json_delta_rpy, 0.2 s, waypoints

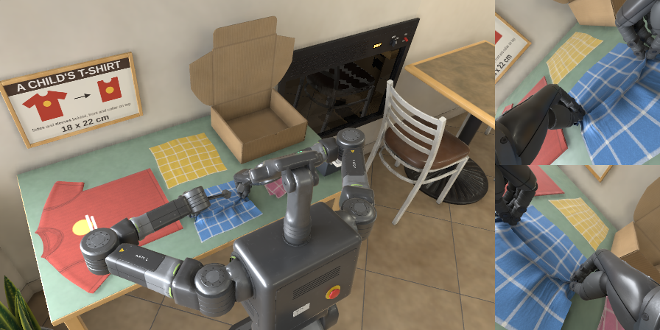R 466 -93 19, 0 0 -100, 98 19 0, 0, tips 15 37 125, 21 49 125, 4 50 125, -13 47 122, -28 49 110. L 463 95 20, 0 0 -100, -98 19 0, 0, tips 14 -47 124, 22 -52 126, 2 -46 125, -13 -47 122, -28 -49 109. Base. Camera -365 417 1157, 60 -38 -71, -50 -87 4

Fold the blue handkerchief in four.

{"right": {"position": {"x": -1.5, "y": 1.2, "z": 13.8}, "rotation": {"roll": -0.4, "pitch": -0.1, "yaw": 0.0}, "thumb": {"thumb_x": 3.1, "thumb_y": 30.6, "thumb_z": -14.3}, "index": {"index_x": -1.8, "index_y": -16.6, "index_z": -7.2}, "middle": {"middle_x": 0.5, "middle_y": -8.0, "middle_z": -4.0}, "ring": {"ring_x": 0.0, "ring_y": 0.5, "ring_z": -0.1}, "little": {"little_x": 0.1, "little_y": 0.0, "little_z": 0.0}}, "left": {"position": {"x": -1.8, "y": -0.9, "z": 12.8}, "rotation": {"roll": 0.1, "pitch": 0.0, "yaw": 0.0}, "thumb": {"thumb_x": 4.4, "thumb_y": -27.2, "thumb_z": -14.1}, "index": {"index_x": -3.0, "index_y": 20.0, "index_z": -9.3}, "middle": {"middle_x": 2.1, "middle_y": 7.3, "middle_z": -4.2}, "ring": {"ring_x": 0.0, "ring_y": -0.8, "ring_z": 0.0}, "little": {"little_x": 0.5, "little_y": -0.3, "little_z": -0.1}}, "base": {"forward": -0.1, "left": -0.1, "turn_left": 0.0}}
